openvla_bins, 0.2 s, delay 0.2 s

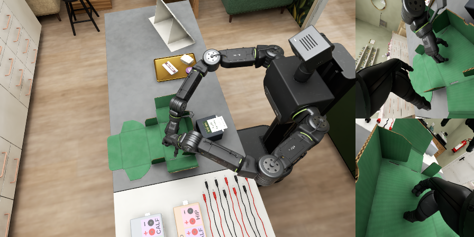R -17 101 1263, 4 50 86, -39 81 -45, 48, tips 12 8 104, 21 70 105, 5 69 105, -8 33 55, -18 33 50. L -38 133 1074, -31 65 69, 54 72 -44, 58, tips 14 8 104, 13 -88 104, 5 -36 62, -9 -34 55, -18 -33 50. Base. Camera 1156, -4 -50 -86

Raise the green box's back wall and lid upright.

128 128 128 128 128 128 153 128 128 128 128 128 128 127 129 129 128 128 128 128 128 128 116 138 144 116 115 134 135 128 119 129 128 135 129 128 128 128 128 128 128 128 128 128 128 128 128
